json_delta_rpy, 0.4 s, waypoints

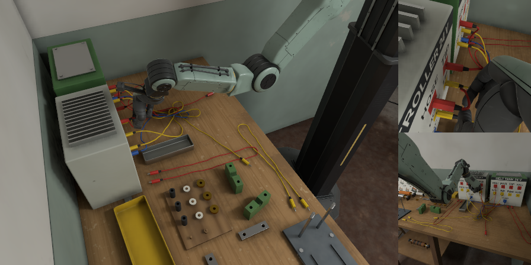R 759 122 128, 33 28 -90, 9 -96 -26, 0, tips 22 44 128, 25 68 130, 8 53 88, -14 49 77. Base. Camera 646 813 827, -10 -66 -74, -99 15 -1

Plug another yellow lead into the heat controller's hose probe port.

{"arm": {"position": {"x": -34.0, "y": -72.7, "z": 41.8}, "rotation": {"roll": -1.6, "pitch": -1.1, "yaw": 2.3}, "grip": 0.07, "thumb": {"thumb_x": 0.2, "thumb_y": -6.4, "thumb_z": 0.0}, "index": {"index_x": -0.8, "index_y": 7.9, "index_z": -0.3}, "middle": {"middle_x": 0.0, "middle_y": 0.1, "middle_z": 2.1}, "ring": {"ring_x": 0.0, "ring_y": -0.8, "ring_z": 2.8}}}
